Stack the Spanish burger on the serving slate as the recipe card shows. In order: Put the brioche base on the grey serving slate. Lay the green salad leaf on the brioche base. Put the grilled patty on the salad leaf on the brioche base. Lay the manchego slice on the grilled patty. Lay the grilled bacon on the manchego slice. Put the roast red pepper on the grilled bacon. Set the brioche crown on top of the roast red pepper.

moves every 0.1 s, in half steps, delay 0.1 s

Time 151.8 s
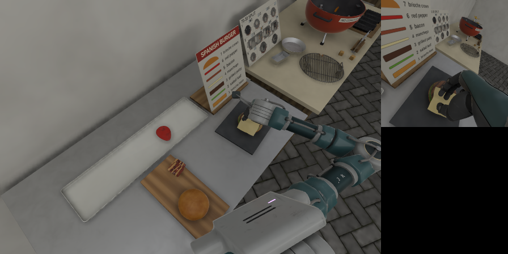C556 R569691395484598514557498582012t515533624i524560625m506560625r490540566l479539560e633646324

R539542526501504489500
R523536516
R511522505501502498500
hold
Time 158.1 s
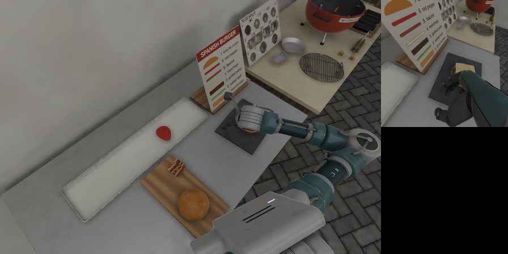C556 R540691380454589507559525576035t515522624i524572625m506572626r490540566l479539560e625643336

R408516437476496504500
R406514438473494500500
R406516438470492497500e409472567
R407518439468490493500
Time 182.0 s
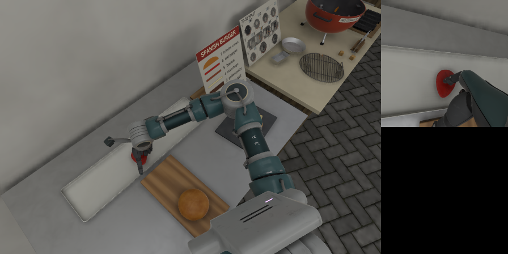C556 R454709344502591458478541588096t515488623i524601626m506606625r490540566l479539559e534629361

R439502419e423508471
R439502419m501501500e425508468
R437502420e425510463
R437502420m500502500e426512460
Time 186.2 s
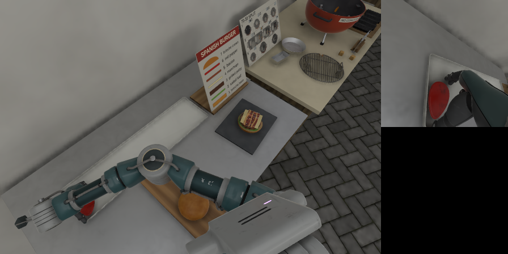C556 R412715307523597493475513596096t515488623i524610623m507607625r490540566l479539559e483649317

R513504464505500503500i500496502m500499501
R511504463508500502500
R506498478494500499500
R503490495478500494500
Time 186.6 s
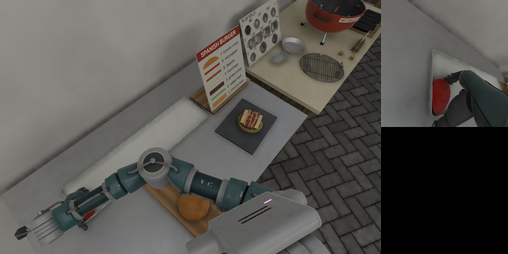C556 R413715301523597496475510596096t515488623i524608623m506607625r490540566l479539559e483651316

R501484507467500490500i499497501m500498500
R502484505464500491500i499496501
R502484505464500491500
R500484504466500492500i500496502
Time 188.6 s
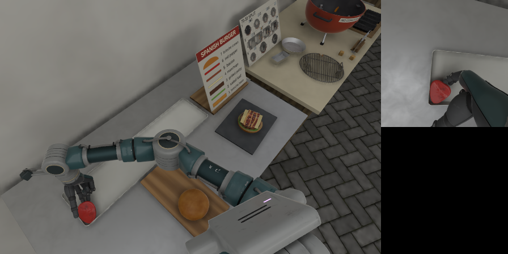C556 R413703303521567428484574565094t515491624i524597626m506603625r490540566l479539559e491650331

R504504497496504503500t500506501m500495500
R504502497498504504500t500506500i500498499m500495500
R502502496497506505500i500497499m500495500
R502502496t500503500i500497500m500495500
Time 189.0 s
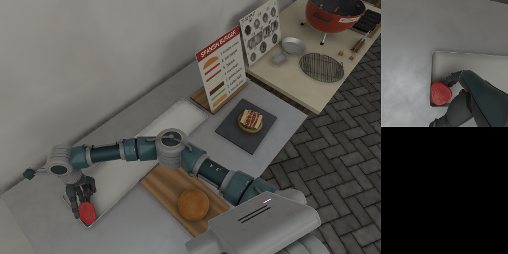C556 R413704302517566426484575564082t515498625i524593625m506597625r490540566l479539559e493652333

R502502496496504503500t500504500i500494500m500495500
R502502496496504503500t500505500i500494500m500495500
R504502497498506504500m500495500
R504502497498506504500t500504500i500495500m500495500
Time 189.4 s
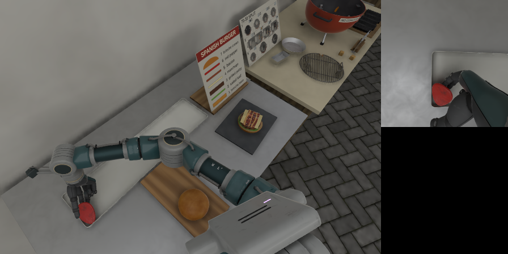C556 R413705302513565425484576563071t515503625i524587625m506591625r490540566l479539559e495653335

R502502496497504505500t500504500i500494500m500495500
R502502496496504503500t500504500m500495500
R502502496496506503500t500504500i500495500m500495500
R502502496498506504500t500504500i500495500m500495500
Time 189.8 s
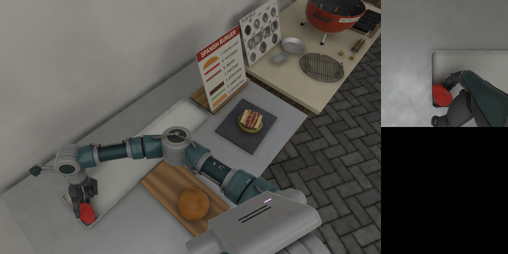C556 R413705301508563423485577562061t515507625i524581625m506585625r490540566l479539559e496655336

R502502496498504504500t500504500i500495500m500495500
R502502496498504504500t500504500i500495500m500495500
R503502495496504503500t500504500i500495500m500495500e507496508
R502502496496506503500t500504500i500495500m500495500e505490509
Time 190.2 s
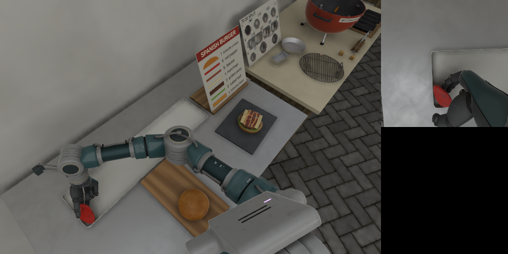C556 R413706301504562422485578561051t515512625i524575625m506579625r490540566l479539559e498655338

R502500496498504504500t500504500i500495500m500495500
R502500496498504504500t500504500i500495500m500495500
R502502496498506504500t500505500i500495500m500495500
R502504496498504504500t500505500i500495500m500495500
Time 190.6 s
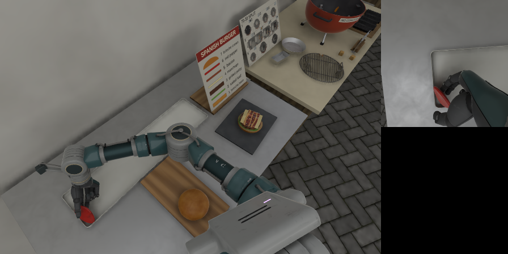C556 R413706301500561421485579560040t515517625i524569625m506573625r490540566l479539559e500655340

R501504498t500505500i500495500m501495500
R500504500t500505500i500495500m501495500
R499504502t500505500i500495500m500495500
R499504502t500505500i500495500m500495500
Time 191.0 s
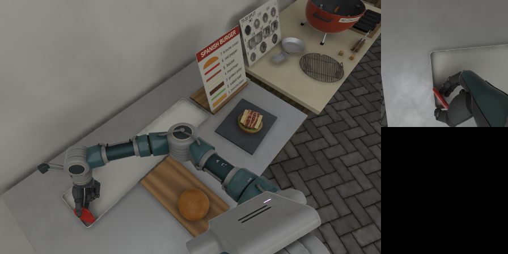C556 R413707301499560420485579560028t515523625i524564625m507567625r490540566l479539559e500656340

R499504502t500505500i500495500m500495500
R499506502t499505500i500495500m500495500
R501506503t499505500i500495500m500495500
R502506501t500506500i500494500m500494500
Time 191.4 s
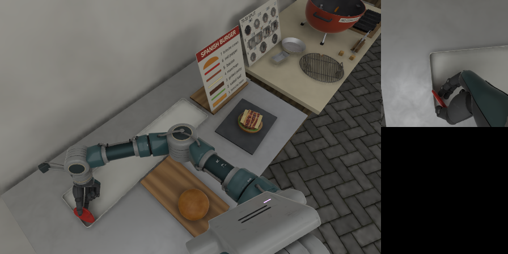C556 R413708302499560420485579560016t515528625i524558626m506561626r490540566l479539559e500656340

R501504503t500506500i500494500m500494500
R499504502t500506500i500494500m500494500
R499504502t500506500i500494499m500494500
R500504500t500506499i499493498m500494499
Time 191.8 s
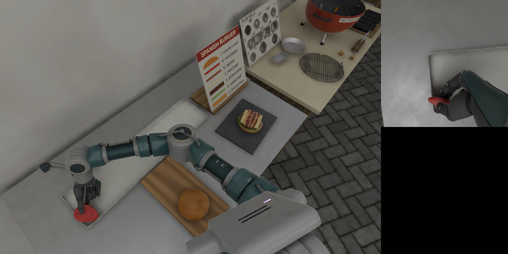C556 R413709303499560420485579560006t515533625i525552626m507555626r490540566l479539559e500657340

Rt500508499m500493499
Rt500505499i499497499m500497499
Rt501510498i498496499m499495498r500500499
Rt501515496i498493498m499493496r500500497l500500498
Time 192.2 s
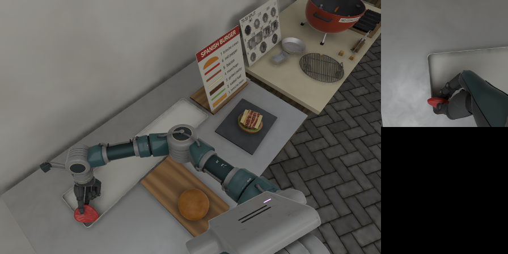C556 R413710303499560420485579560004t515533626i525551626m507553627r490540566l479539559e500657340

R501492498t501517495i497491497m499492496
R502480501500502500500t501517495m499491496r500500497l501500497
R503466504501502503500r500500497
R505456507503504504500l501501497
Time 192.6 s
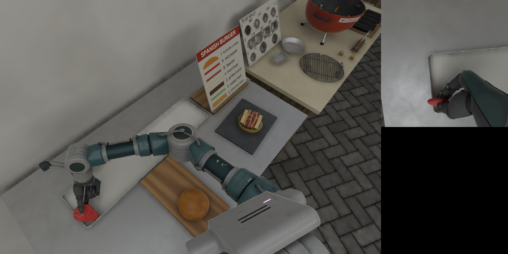C556 R413706303498560420485579560002t515535626i524551626m507552627r490540562l479539556e501655341

R510446512504508506500r500500497
R515436514505510509500l500500498
R518438513504510511500r500501497l500500498
R518446513504510511500l500500498
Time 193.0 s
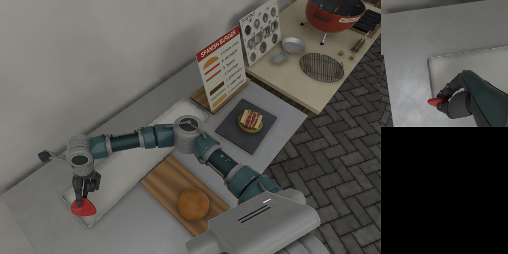C556 R415694306489562423484576563002t515535626i524550626m506552627r490540560l479540554e506650347

R513462509503508508500r500501498l500501498
Rr500501498
Rl500501499
Rr500501499l500501499
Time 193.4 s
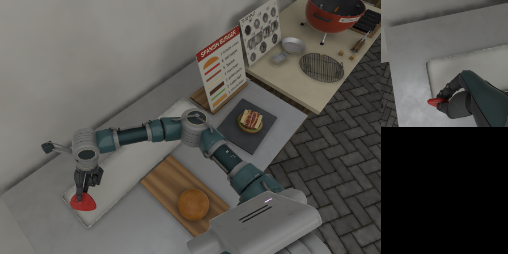C556 R417690308484563424484574565002t515535626i524550626m506552627r490541557l478541552e509648349

Rr500501499
hold
R504496500r500501499
R520488510499506502500e519488516
R540478522499512502500e547488532
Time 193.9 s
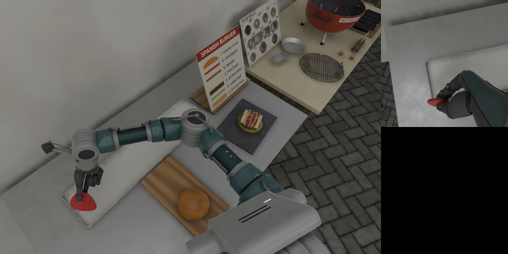C556 R418689309483563424484574565002t515535626i524550626m506552627r490542556l478542551e511648350

R567474537499516502500e567490544
R584478548501520503500
R594484553501524503500
R598486555498526504500
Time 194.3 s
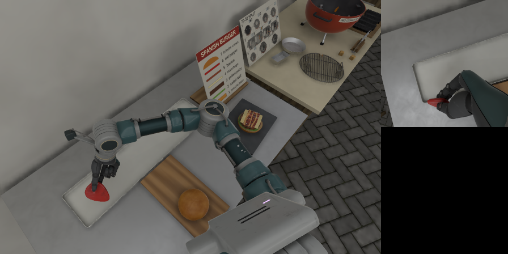C556 R433684318471562427492574567002t515535626i524550626m506552627r490542556l478542551e529646360

R599494553498524504500
R598498555499524502500
R596500554501524503500e621498517
R596500554501524503500e623494509
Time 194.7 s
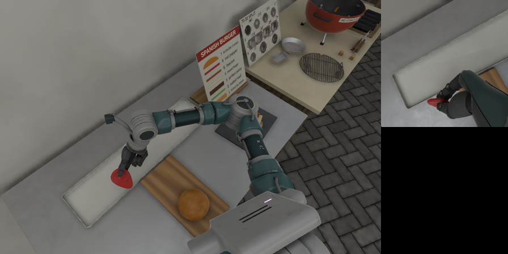C556 R453684330457561434502574567002t515535626i524550626m506552627r490542556l478542551e553647366

R596500554499524502500
R598504555500524500500
R596500554500522500500
R596502554500522500500
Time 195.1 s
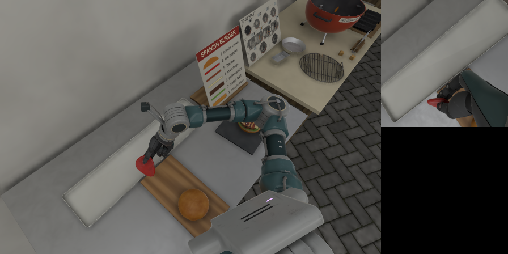C556 R473684342445560442513574566001t515535626i524550626m506552627r490543556l478542551e578646364

R596502554502522501500
R596502554502522501500
R596502554500520500500
R596502554500520500500
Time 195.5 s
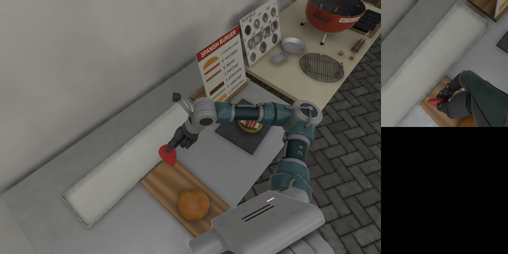C556 R493684354436560452522574563001t515535626i524550626m506552627r490542556l478542551e600645356

R596502554501522498500
R594502553501522498500
R594502553498520499500
R596500554498520499500
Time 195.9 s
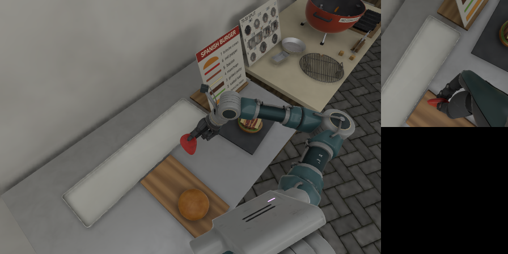C556 R513685366430560462532575559001t515535626i524550626m506552627r490542556l478542551e617641344

R596500554501520498500
R594500553501520498500
R596502554499520497500e542490450
R596502554499518497500e534496454
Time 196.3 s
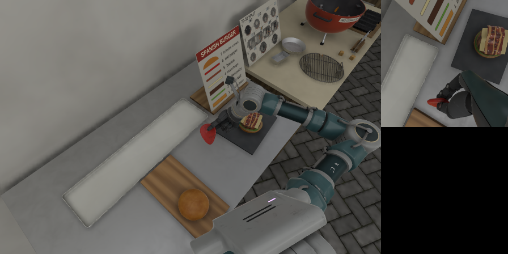C556 R533686378426561472541574553001t515535626i524550626m506552627r490543556l478542551e628637332

R594500555499518497500
R594500553497518496500
R594502553497518496500
R594506553499518497500
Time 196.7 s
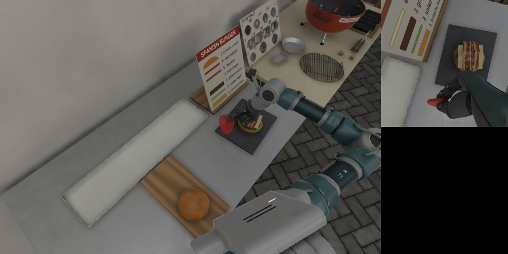C556 R552686390424561480548575546001t515535626i524550626m506552627r490543556l478542551e633636325

R593512555499518497500
R592516554497516496500
R584526548497514496500e499504502
R571532541499514497500e498506504
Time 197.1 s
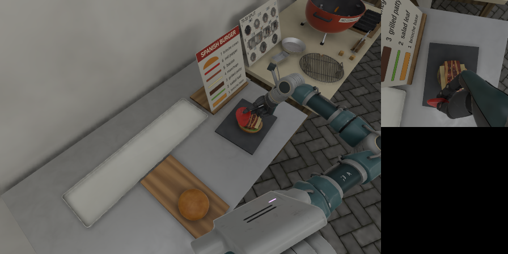C556 R571690401423562488554575539001t515535626i524550626m506552627r490543556l478542551e634635323

R550532529499512497500e497504505
R534530517e496502507
R514518507501504498500
hold
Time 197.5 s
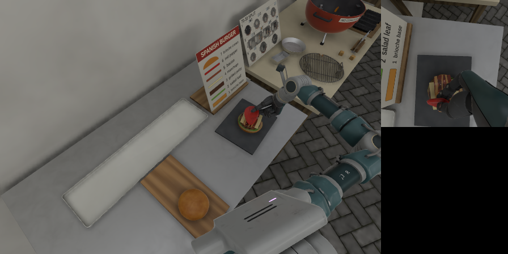C556 R580696406423563492557574535001t515535626i524550626m506552627r490543556l478542551e634636323

R499498497
hold
hold
hold
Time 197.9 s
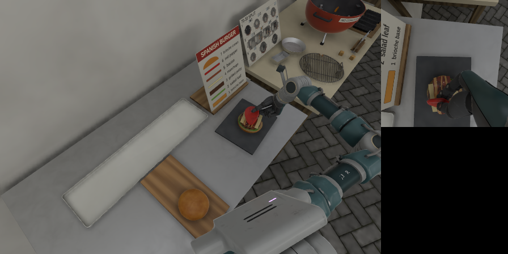C556 R580696406423563492557574535001t515535626i524550626m506551627r490543556l478542551e634636323

R497498496
hold
R496498498
hold
R499498497499500502500
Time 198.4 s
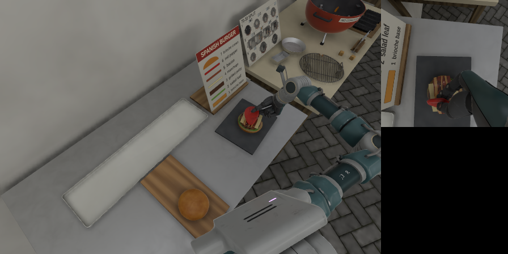C556 R579696406423563492557574535001t515535626i524550626m506551627r490543556l478542551e634636323

R499498497
R500498496t501514495i498494497m499494496r499500501
R502498492t501505497i500503500m500503498r499500503l501498502
R504500491501500498500t500495499i501513501m500512499r500498508l501498506
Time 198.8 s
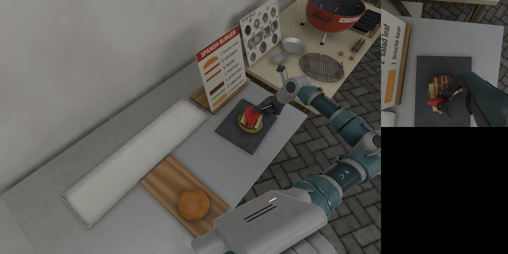C556 R579696406422563492557575535001t515534625i524550625m506552626r490542556l478541551e634636323

R503500495502500496500t501492499i501517500m500515499r500499506l500498505
R500502500504500495500t501491500i500518500m500514500
R500504504504500495500t500494500i499509499m500507500r500500502l500500502
R504506506503500495500t500498500m500502500r500500502
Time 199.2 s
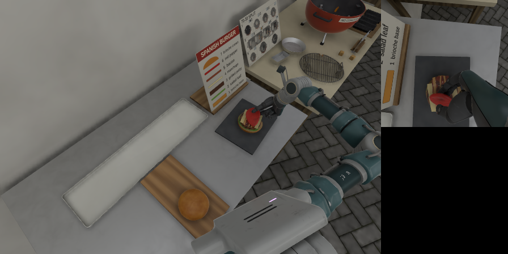C556 R580696406424565493559572536026t515527624i525567626m506567625r490541563l478539556e634635322

R505508507504500493500m500499500r500500502l501500502
R507508508505500494500i500499500r500500502
R507506508505500494500l500500502
R510506512504500491500r500499501l500500501
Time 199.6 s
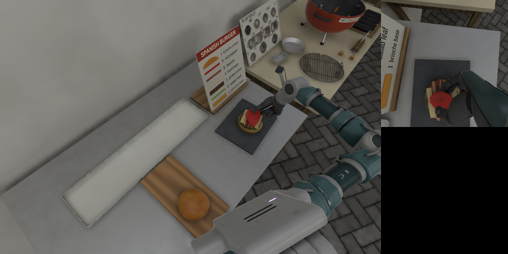C556 R582698408427568495561569538027t515526624i524568626m506567625r490541565l479539559e633635323

R512506512504500491500
R514504513506500492500
R514500513505500494500
R512492512504500495500
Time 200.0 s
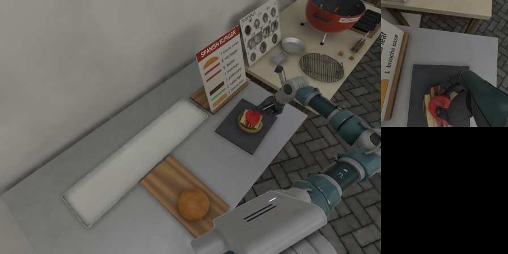C556 R585700411431572497565564541027t515526624i524567626m506567625r490540566l478539559e633635325

R511482510504500493500
R505470504505500489500
R495458496510500485500
R485448486515500478500
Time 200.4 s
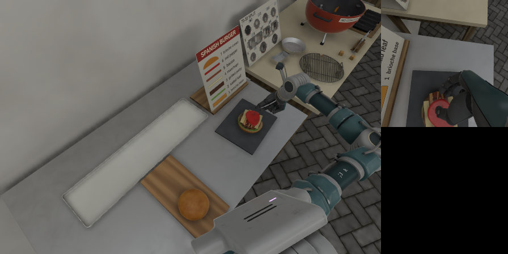C556 R586696413435576500569559543027t515526624i524567626m506567625r490540566l478539559e633635325

R478442476517500475500
R468444469518500473500
R463452462519500471500e501502498
R467466468515500478500
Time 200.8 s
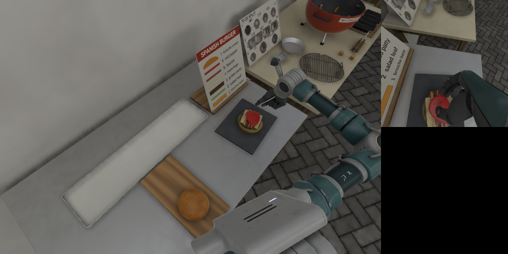C556 R582685409450586510578539549027t515526624i524567626m506567625r490540566l478539559e634634323

R482482482507500490500
hold
R499500497500500500500
R499500497
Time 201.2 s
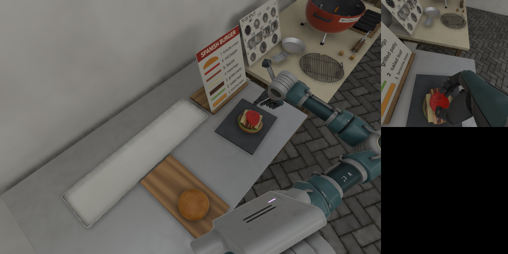C556 R579682406457589514581531550027t515526624i524567626m506567625r490540566l478539559e634634323

hold
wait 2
Rt500493501i500510500m500504500r500500501
Rt498473501i500526498m500521500r499502514l501499506
Rt499454494i499550489m499540496r497525542l499506528
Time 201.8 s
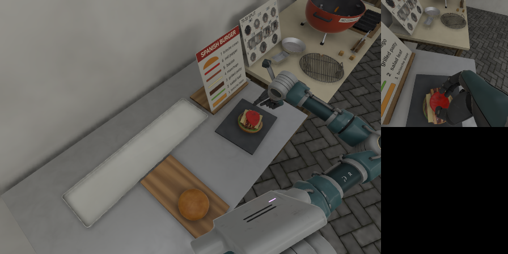C556 R579682406457589514581531550034t515523625i524572626m506569625r490540567l478539560e634634323

Rt500451486i497547485m498553486r494565545l495539545
Rt499463483i497536483r498587522l490579524
Rt498480486i498517489r500568498l489576500
Rt501491492m499510493l495549480
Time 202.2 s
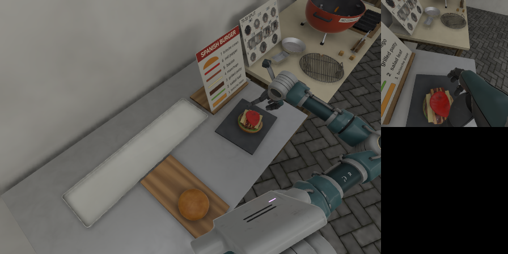C556 R579682406457589514581531550096t514469612i521625610m505623613r485612613l471594605e634634323

Rt502497496r501510495l500517485
R497496496t502503503i500498502m500498502r500499502l503503497
R491488487503492499500i500496504m500496504r500496504
R483480476506482501500t500504504i500496504
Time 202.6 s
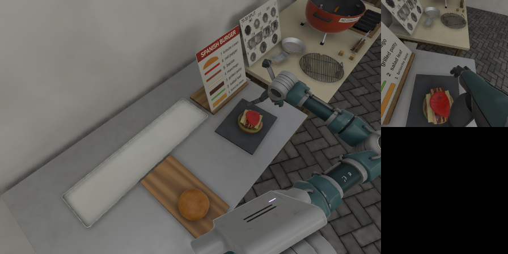C556 R579682406457589514581531551096t515466609i521628608m504627611r487629606l470623586e634634322

R476480464510474503500t500503501i500498501m500499500
R473484456513470504500t500501501i500498501m500499500
R470490452515468505500t500501500i500498501
R468494451514466507500t500504502i500497502m500498501
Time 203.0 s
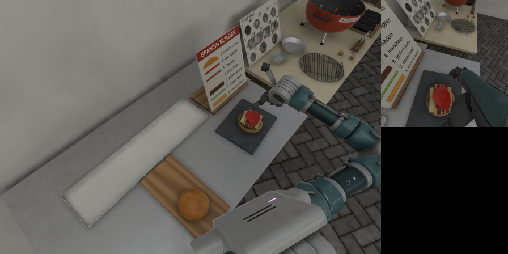C556 R574678399453587512569528567096t515469611i521625611m504625612r487625609l470621588e638632314

R467498453514466507500t500507504i500496503m500497502
R467500453513466509500m500498501
R467502453513466511500t500497499i500502499m500502500
R469504454511464510500m500503499e513508455
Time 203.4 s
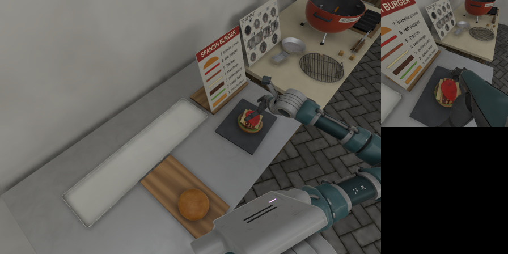C556 R567678389446584509549523584096t515475615i521621614m504622614r487625609l470621588e641632304

R468506456511464510500e510512461
R468506456511464510500
R467506455509464509500t500499499
R467508455508464506500
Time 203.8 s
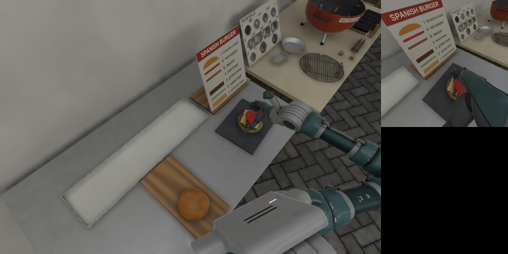C556 R560679380439579500524518595096t515469612i521624612m504625613r487625609l470621588e643633296

R466508456506464505500
R466508456505462507500
R466506456505462507500e502518492
R466506456505464507500
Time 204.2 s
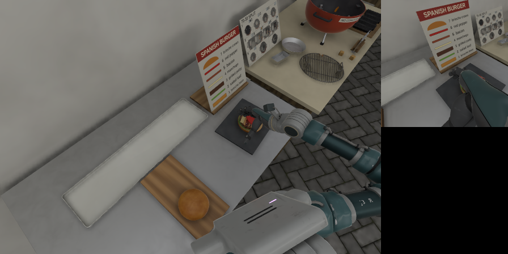C556 R553681370437576487497514599096t515469611i521624612m504625613r487625609l470621588e644635293

R466506456506464505500
R466508456506462505500
R464508456505462504500
R463508457505462504500
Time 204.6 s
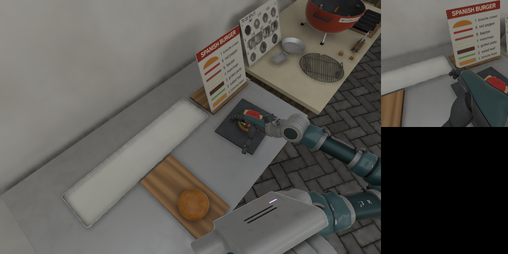C556 R547682361439575474471509595096t515469611i521624612m504625613r487625609l470621588e644638294

R464508456505462504500
R464508456505462504500
R464506456505462504500
R463506457505462504500
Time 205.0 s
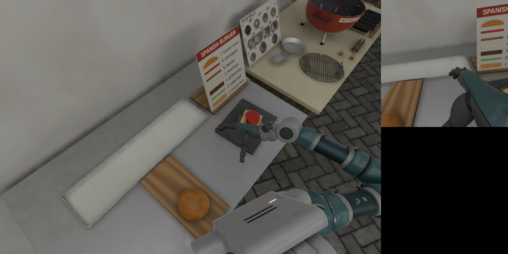C556 R540684351445574460446505584096t515469611i521624612m504625613r487625609l470621588e643642299

R463506457505462504500e489522537
R464508456505462503500e488520539
R464506456505462503500
R464506456505462504500
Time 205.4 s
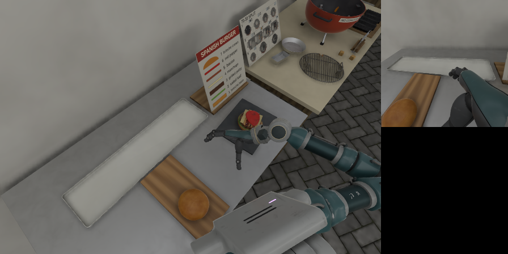C556 R533685342456574450425500566096t515469611i521624612m504625613r487625609l470621588e641646307

R462506455505462504500
R462506455505464503500
R462506455505464503500
R462506455505464504500
